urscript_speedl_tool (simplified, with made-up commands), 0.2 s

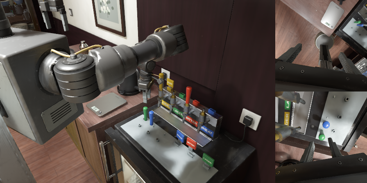R 26 601 894, 0 100 0, -38 0 -93, 41. L -386 207 932, 0 100 0, 87 0 -50, 110. Base. Camera 766, -2 53 85, 100 4 0

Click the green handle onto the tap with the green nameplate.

right: speedl(in_tool([-0.042, 0.002, 0.093, 0.00, 0.00, 0.05]), a=5)
right: rq_move(161)
left: speedl(in_tool([0.000, 0.000, 0.000, 0.00, 0.00, 0.00]), a=5)
left: rq_move(0)
set_base([0.000, 0.000, 0.00])
